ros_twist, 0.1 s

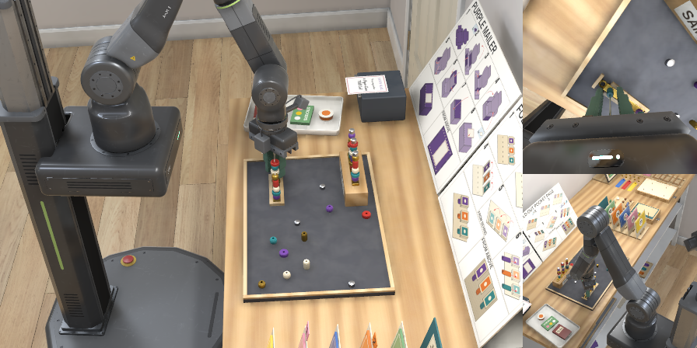R 418 -58 36, 0 0 -100, 76 -64 0, 25. Camera 597 -1517 1244, -11 76 -64, 99 9 -6

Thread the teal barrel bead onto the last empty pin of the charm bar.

twist: {linear: {x: -0.002, y: 0.002, z: 0.039}, angular: {x: 0.00, y: 0.00, z: 0.00}}
gripper: {position: 0.025}
